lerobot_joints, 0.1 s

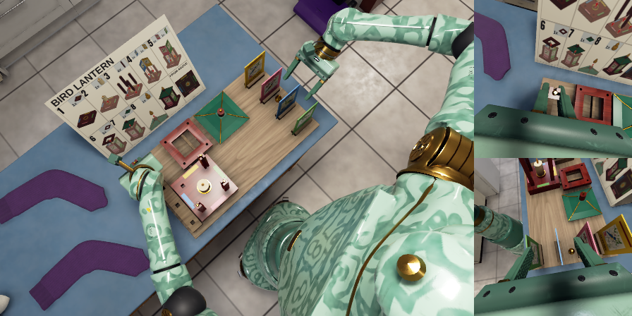R joints 0 81 -22 98 136 -68 -65, 353 -397 1057, 15 60 -79, 97 -24 0, 80. L joints 52 7 -56 59 45 -68 49, 631 56 1012, 56 -15 -81, -25 -97 0, 17. Torso joints 512. Base. Camera 278 56 1938, 12 -19 -98, -84 -54 0
{"right_j1.pos": 0.4, "right_j2.pos": 80.6, "right_j3.pos": -21.9, "right_j4.pos": 97.5, "right_j5.pos": 136.4, "right_j6.pos": -67.8, "right_j7.pos": -65.0, "right_grip.pos": 72, "left_j1.pos": 52.0, "left_j2.pos": 7.1, "left_j3.pos": -56.3, "left_j4.pos": 58.9, "left_j5.pos": 44.6, "left_j6.pos": -67.5, "left_j7.pos": 49.1, "left_grip.pos": 16, "t1.pos": 512.0, "forward.pos": 0.0, "left.pos": 0.0, "turn_left.pos": 0.0}

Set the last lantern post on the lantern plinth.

{"right_j1.pos": 0.4, "right_j2.pos": 80.6, "right_j3.pos": -21.9, "right_j4.pos": 97.6, "right_j5.pos": 136.4, "right_j6.pos": -67.7, "right_j7.pos": -65.0, "right_grip.pos": 72, "left_j1.pos": 52.5, "left_j2.pos": 7.6, "left_j3.pos": -55.5, "left_j4.pos": 61.3, "left_j5.pos": 45.7, "left_j6.pos": -70.5, "left_j7.pos": 50.0, "left_grip.pos": 0, "t1.pos": 512.0, "forward.pos": 0.2, "left.pos": -0.2, "turn_left.pos": 0.0}
